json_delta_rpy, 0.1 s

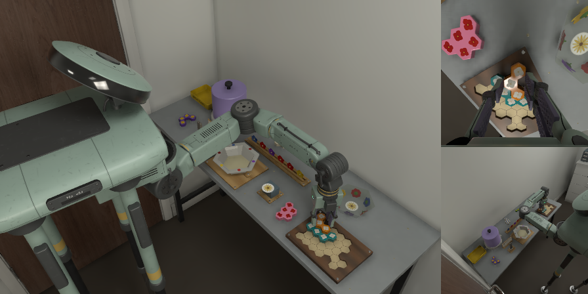R 645 -303 47, 0 0 -100, 92 -39 0, 40. Base. Camera -10 -869 1131, 34 65 -67, 86 -50 -5

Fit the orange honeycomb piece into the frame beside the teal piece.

{"arm": {"position": {"x": 0.0, "y": 0.0, "z": -1.3}, "grip": 0.23}}
